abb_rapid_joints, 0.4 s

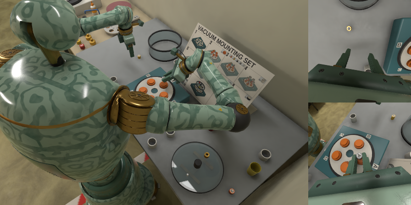R joints 65 61 -66 110 -90 76 -83, 430 -173 113, -10 70 -71, 99 14 0, 17. L joints 82 18 -71 85 116 -126 62, 532 76 116, 1 -1 -100, -69 -72 0, 54. Torso joints 296. Base. Camera -178 -450 842, 51 29 -81, 43 -90 -6
T_ROB_R: MoveAbsJ [65.5,61.4,-65.6,110.0,-89.5,76.3,-83.3], vmax, fine, tool0;
T_ROB_R: g_MoveTo 16.6;
T_ROB_L: MoveAbsJ [82.0,18.4,-70.9,84.5,116.3,-125.9,62.0], vmax, fine, tool0;
T_ROB_L: g_MoveTo 53.8;
Set_torso [296.2];
Set_base [0.0,0.0,0.0];

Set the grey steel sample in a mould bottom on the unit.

T_ROB_R: MoveAbsJ [63.1,60.8,-66.5,108.9,-90.2,74.0,-84.5], vmax, fine, tool0;
T_ROB_R: g_MoveTo 0.0;
